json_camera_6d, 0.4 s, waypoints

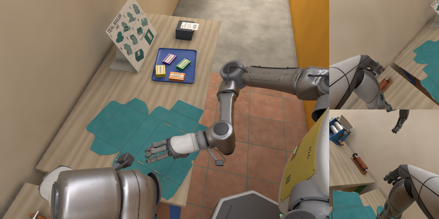R -5 179 848, -56 47 68, -81 -14 -57, 104, tips 9 -10 133, 25 112 135, 6 113 135, -11 113 131. L -184 192 515, 3 62 78, 86 39 -34, 104, tips 9 10 133, 25 -112 135, 7 -113 135, -11 -113 131. Base. Camera 957, -3 -62 -78
{"right": {"position": [-0.005, 0.179, 0.848], "rotation": [0.176, 0.872, -0.458, -0.808, -0.138, -0.573], "gripper": 0.104, "thumb": [0.009, -0.010, 0.133], "index": [0.025, 0.112, 0.135], "middle": [0.006, 0.113, 0.135], "ring": [-0.011, 0.113, 0.131]}, "left": {"position": [-0.184, 0.192, 0.515], "rotation": [0.516, -0.681, 0.519, 0.856, 0.387, -0.343], "gripper": 0.104, "thumb": [0.009, 0.010, 0.133], "index": [0.025, -0.112, 0.135], "middle": [0.007, -0.113, 0.135], "ring": [-0.011, -0.113, 0.131]}, "base": [0.000, 0.000, 0.000]}

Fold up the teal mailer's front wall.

{"right": {"position": [0.045, 0.201, 0.905], "rotation": [-0.227, 0.757, -0.613, -0.930, -0.356, -0.095], "gripper": 0.104, "thumb": [0.009, -0.010, 0.133], "index": [0.025, 0.112, 0.135], "middle": [0.007, 0.113, 0.135], "ring": [-0.011, 0.113, 0.131]}, "left": {"position": [-0.184, 0.192, 0.515], "rotation": [0.516, -0.681, 0.520, 0.856, 0.387, -0.342], "gripper": 0.104, "thumb": [0.009, 0.010, 0.133], "index": [0.025, -0.112, 0.135], "middle": [0.007, -0.113, 0.135], "ring": [-0.011, -0.113, 0.131]}, "base": [0.000, 0.000, 0.000]}
